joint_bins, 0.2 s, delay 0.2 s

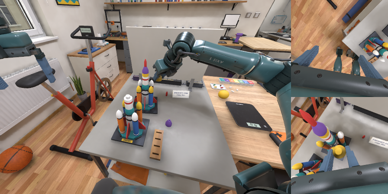R joints 95 56 -82 104 -106 73 39, 564 -239 226, 56 11 -82, 20 -98 0, 33. L joints 120 39 -97 82 -68 105 -135, 486 218 324, 0 0 -100, 0 -100 0, 110. Torso joints 326. Base. Camera 112 -26 486, 75 -24 -62, -30 -95 0

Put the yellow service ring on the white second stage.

133 111 131 144 126 141 156 0 128 128 128 128 128 128 128 255 128 128 128 128
